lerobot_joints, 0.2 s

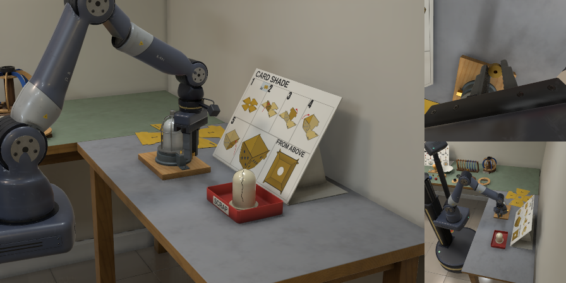R joints -12 37 83 0 60 59, 518 97 80, -1 0 -100, -74 -68 1, 24. Torso joints 395. Camera -25 -1437 632, 35 89 -30, 93 -37 0
{"j1.pos": -11.8, "j2.pos": 36.9, "j3.pos": 83.3, "j4.pos": 0.1, "j5.pos": 60.3, "j6.pos": 59.2, "grip.pos": 22, "t1.pos": 395.1}

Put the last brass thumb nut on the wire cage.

{"j1.pos": -13.6, "j2.pos": 36.8, "j3.pos": 82.5, "j4.pos": 0.3, "j5.pos": 61.2, "j6.pos": 74.7, "grip.pos": 16, "t1.pos": 395.1}
